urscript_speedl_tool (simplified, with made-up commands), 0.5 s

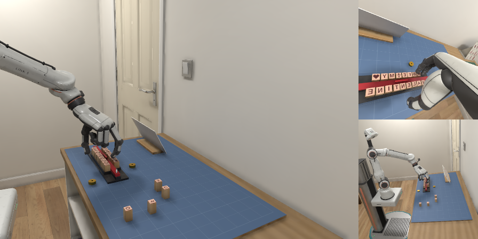R -295 399 984, -3 100 0, 99 3 -11, 87, tips 21 12 177, 34 120 178, 9 121 178, -14 57 94, -30 56 85. Base. Camera 489, 1 26 97, 100 -3 0

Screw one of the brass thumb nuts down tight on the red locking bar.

speedl(in_tool([-0.050, 0.000, 0.001, 0.00, -0.02, -0.98]), a=5)
rq_move(163)
set_thumb([0.000, 0.028, 0.000])
set_index([0.000, -0.030, 0.000])
set_middle([0.000, -0.030, 0.000])
set_ring([0.000, 0.000, 0.000])
set_little([0.000, 0.000, 0.000])
set_base([0.000, 0.000, 0.000])
